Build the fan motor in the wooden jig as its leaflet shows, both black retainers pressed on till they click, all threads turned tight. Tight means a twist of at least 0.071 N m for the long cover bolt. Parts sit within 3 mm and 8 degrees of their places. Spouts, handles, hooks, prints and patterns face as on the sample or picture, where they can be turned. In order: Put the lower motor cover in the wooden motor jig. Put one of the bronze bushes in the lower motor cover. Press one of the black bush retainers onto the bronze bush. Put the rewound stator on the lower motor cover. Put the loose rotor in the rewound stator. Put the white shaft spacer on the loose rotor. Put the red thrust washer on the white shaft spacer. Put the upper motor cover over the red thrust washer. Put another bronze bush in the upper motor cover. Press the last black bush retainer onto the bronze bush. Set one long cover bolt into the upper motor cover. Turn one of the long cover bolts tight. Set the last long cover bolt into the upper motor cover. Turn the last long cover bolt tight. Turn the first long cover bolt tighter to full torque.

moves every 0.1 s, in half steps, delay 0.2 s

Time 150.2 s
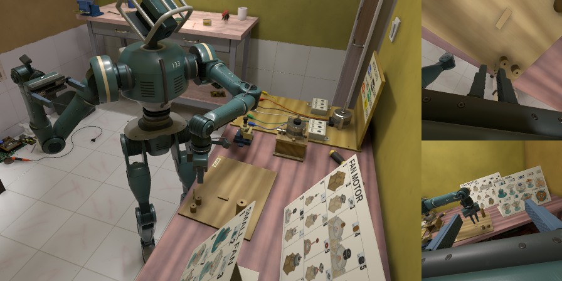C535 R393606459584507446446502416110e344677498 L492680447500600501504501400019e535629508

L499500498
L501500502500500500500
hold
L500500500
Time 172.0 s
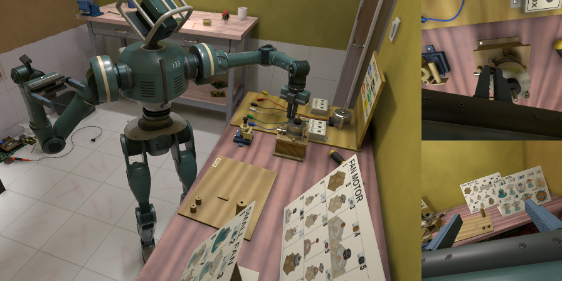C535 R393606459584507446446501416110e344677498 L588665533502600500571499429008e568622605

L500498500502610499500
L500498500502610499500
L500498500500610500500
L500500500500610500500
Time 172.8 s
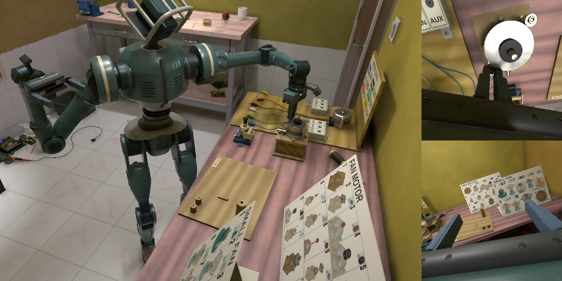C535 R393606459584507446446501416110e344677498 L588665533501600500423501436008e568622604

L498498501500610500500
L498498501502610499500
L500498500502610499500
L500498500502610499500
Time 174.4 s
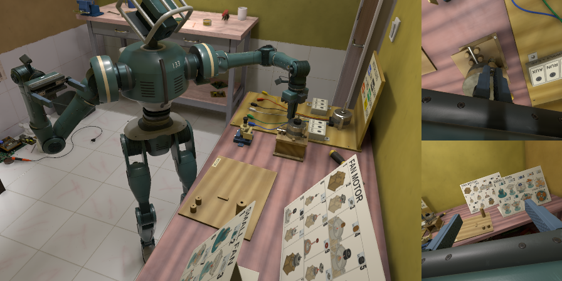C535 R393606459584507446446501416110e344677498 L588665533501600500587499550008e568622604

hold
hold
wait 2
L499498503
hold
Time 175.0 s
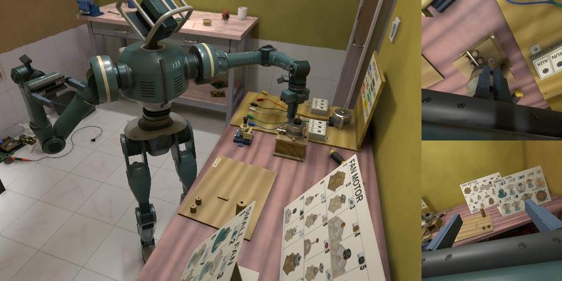C535 R393606459584507446446501416110e344677498 L588665533501600500591499541008e568622604

hold
L500496500500454500506
L500496500500408500500
L500498500498392501500
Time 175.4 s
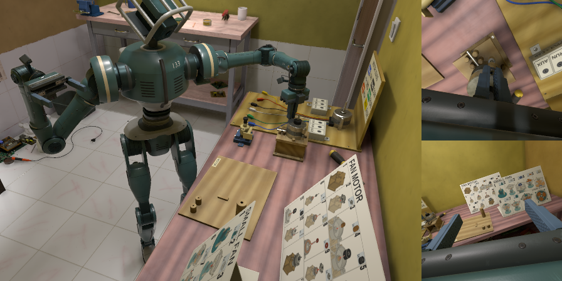C535 R393606459584507446446501416110e344677498 L588665533501600500589499545008e568622605

L500502500498390501500
L500502500498392501500
L500500500498392501500
L500500500498392501500
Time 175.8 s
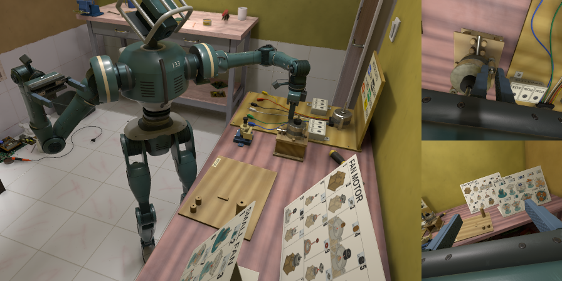C535 R393606459584507446446501416110e344677498 L588665533502600500517500598014e568622605

L500500500498390501500
L500500500498392501500
L498500501498392501500
L498500501498390501500
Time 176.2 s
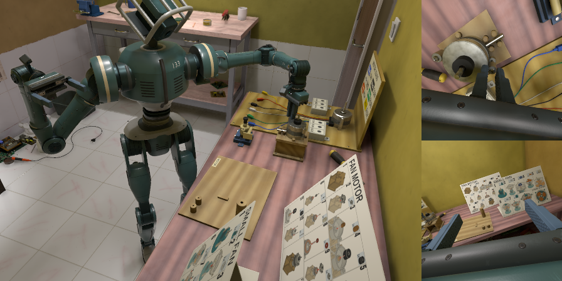C535 R393606459584507446446501416110e344677498 L588665533501600500448501585014e568622605

L500500500499390503500
L502500499499392503500
L500500500500392500500
L500500500500390500500
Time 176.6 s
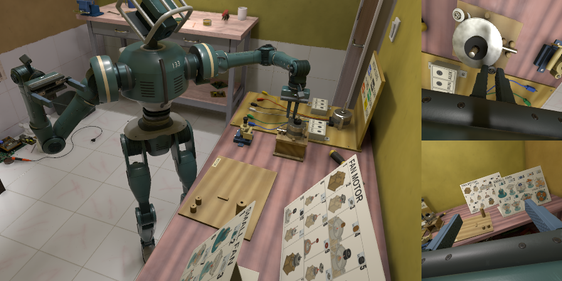C535 R393606459584507446446501416110e344677498 L588665533501600500400501508014e568622605

L500500500498390501500
L500500500498392501500
L500500500498390501500
L500500500498390501500
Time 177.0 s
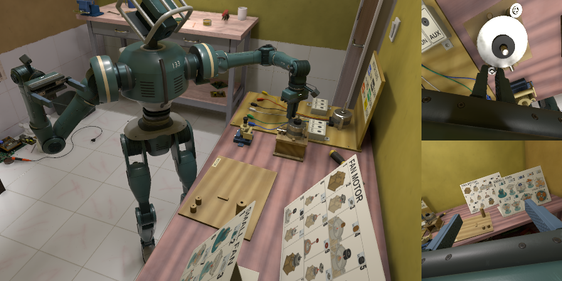C535 R393606459584507446446501416110e344677498 L588665533501600500420501440014e568622605

L500500500500392500500
L500500500500392500500
L500500500498390501500
L500500500498392501500
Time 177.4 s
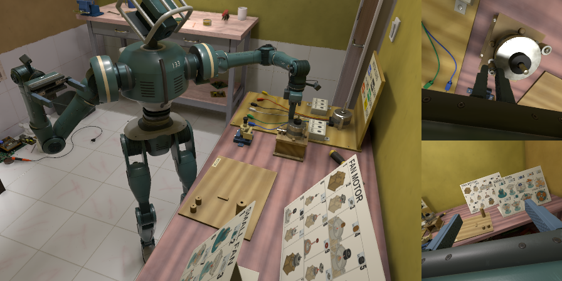C535 R393606459584507446446501416110e344677498 L588665533502600500502500400014e568622605

L500500500498392501500
L500500500498390501500
L500500500498390501500
L500500500498390501500
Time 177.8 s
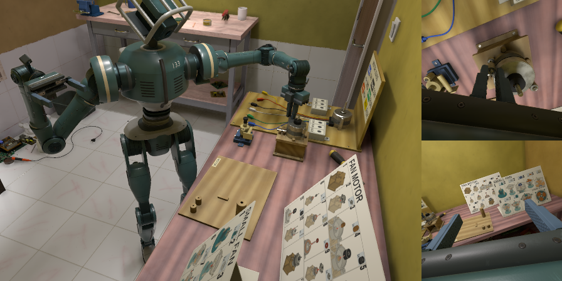C535 R393606459584507446446501416110e344677498 L588665533502600500568498426014e568622605

L500500500499400503500
L500500500501438502500
L500500500500478500500
hold
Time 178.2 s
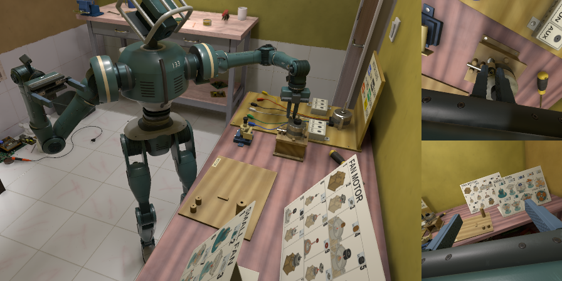C535 R393606459584507446446501416110e344677498 L588665533502600500600498496014e568622604

L498500501500500500500
hold
L500500500
hold
hold
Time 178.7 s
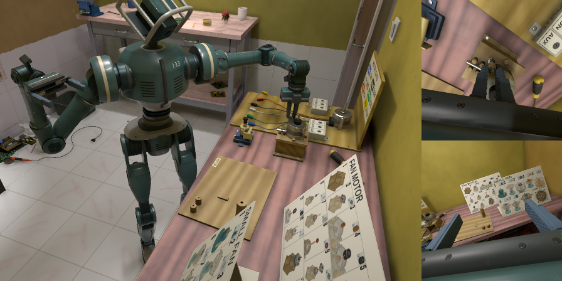C535 R393606459584507446446501416110e344677498 L588665533502600500600498498014e568622605

hold
L502502499
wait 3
L500500500500546500494
L500500500502592499500
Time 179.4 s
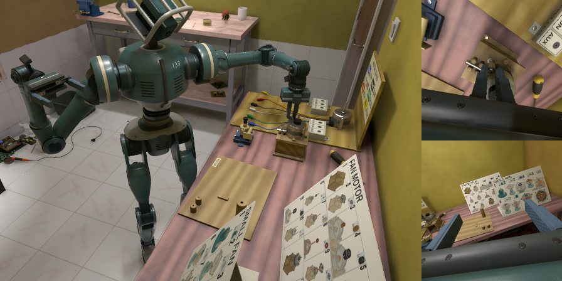C535 R393606459584507446446501416110e344677498 L588665533502600500600498498014e568622605

L500498500502608499500
L500500500502610499500
L500500500502610499500
L500498500502610499500
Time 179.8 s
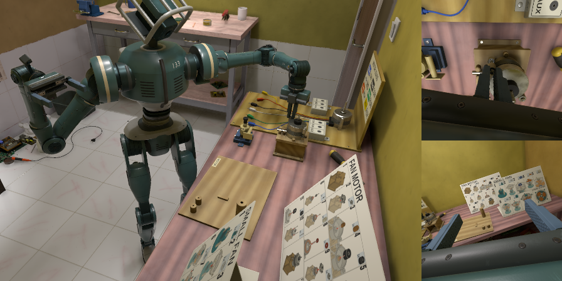C535 R393606459584507446446501416110e344677498 L588665533502600500571499430008e568622604

L500498500502610499500
L500498500500608500500
L500498500500610500500
L500498500502608499500
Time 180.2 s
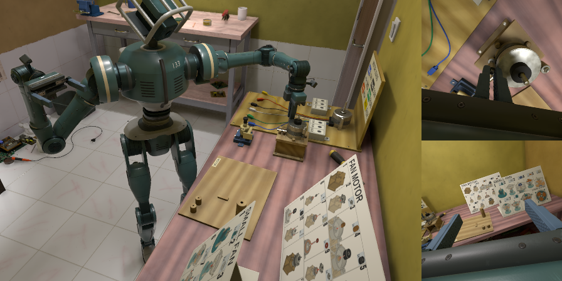C535 R393606459584507446446501416110e344677498 L588665533502600500506500400008e568622604

L500498500501608497500
L500498500501608497500
L498500501502610499500
L498498501502610499500
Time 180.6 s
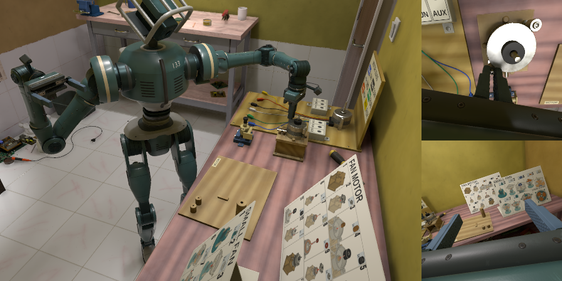C535 R393606459584507446446501416110e344677498 L588665533502600500423501436008e568622605

L500498500502608499500
L500498500502610499500
L500498500502610499500
L500498500502610499500
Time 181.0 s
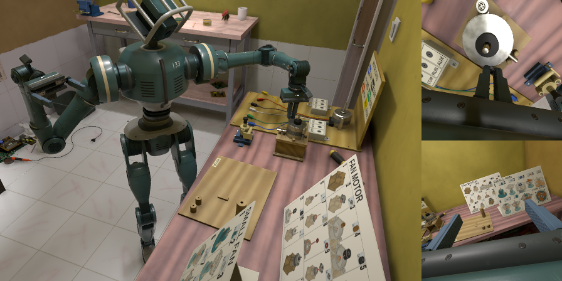C535 R393606459584507446446501416110e344677498 L588665533502600500400502503008e568622605

L500498500502608499500
L500498500502608499500
L501498502502608499500
L501498502502608499500
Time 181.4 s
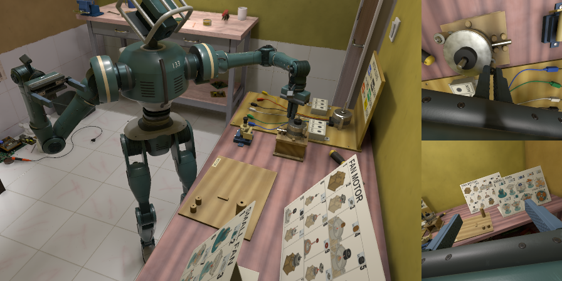C535 R393606459584507446446501416110e344677498 L588665533502600500444501583008e568623604

L500498500502608499500
L500498500502610499500
L500500500502610499500
L500500500502608499500
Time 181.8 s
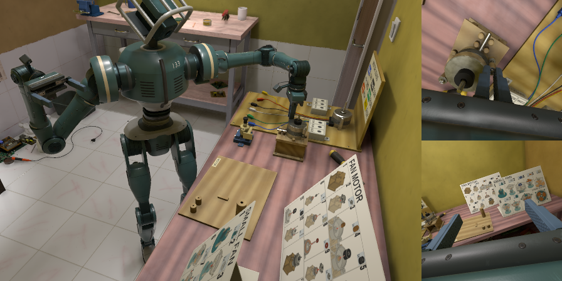C535 R393606459584507446446501416110e344677498 L588665533502600500513500599008e568622604

L500498500502608499500
L500498500502602499500
L500498500502562499500
L500498500500522500500
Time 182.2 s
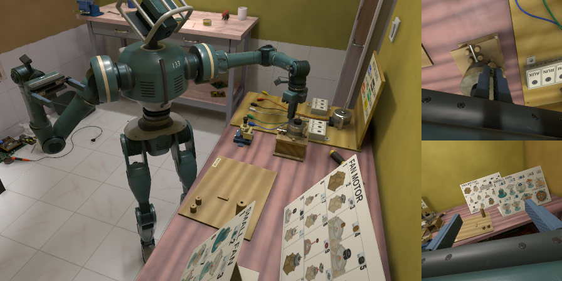C535 R393606459584507446446501416110e344677498 L588665533502600500582499558008e568622604

L500498500500504500500
hold
L500498500500492500506
L500498500500454500500
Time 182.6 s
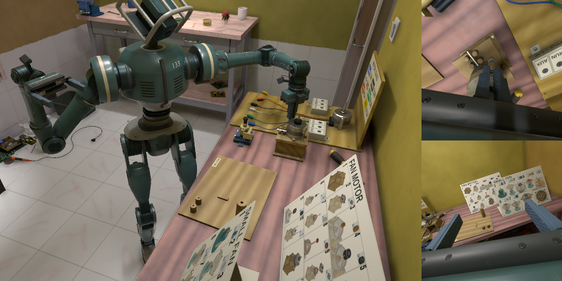C535 R393606459584507446446501416110e344677498 L588665533502600500591498541008e568622604

L500500500498412501500
L500502500498394501500
L499500503498392501500
L498500501498392501500
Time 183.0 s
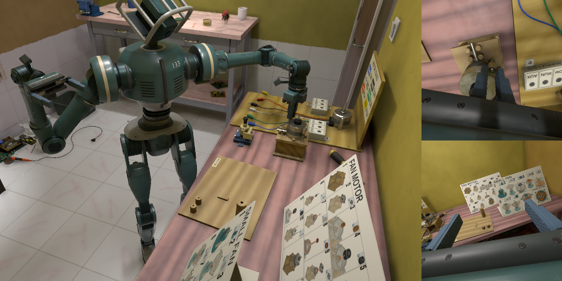C535 R393606459584507446446501416110e344677498 L588665533502600500564499577014e568623604

L500500500498392501500
L500502500498392501500
L500502500499392503500
L500500500499390503500
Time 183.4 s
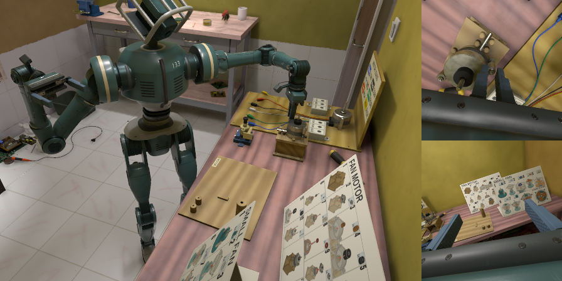C535 R393606459584507446446501416110e344677498 L588665533502600500487500599014e568622605

L500500500500392500500
L500500500500392500500
L499500498498390501500
L500500500498390501500
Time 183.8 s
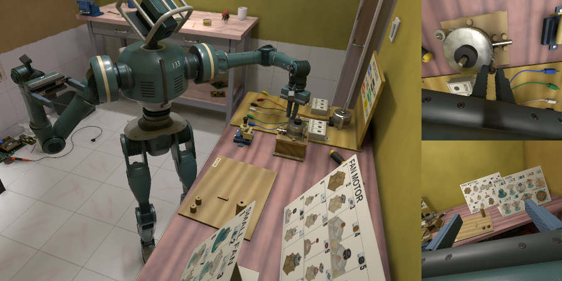C535 R393606459584507446446501416110e344677498 L588665533501600501413501549014e568622604

L500500500498392501500
L500500500498392501500
L500500500500392500500
L500500500500390500500
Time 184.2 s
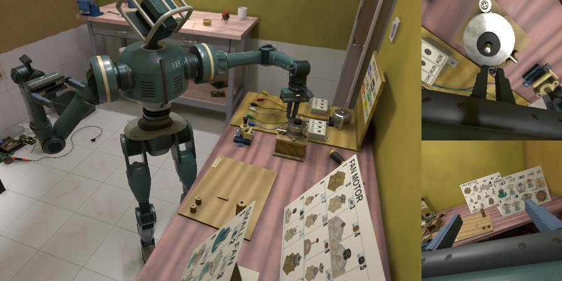C535 R393606459584507446446501416110e344677498 L588665533501600500402501479014e568622605

L500500500498390501500
L500500500498390501500
L500500500498392501500
L500500500498392501500
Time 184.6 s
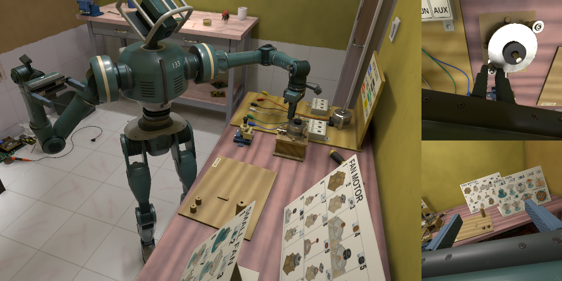C535 R393606459584507446446501416110e344677498 L588665533501600500450500414014e568622605

L500500500500392500500
L500500500500392500500
L500500500498390501500
L500500500498392501500
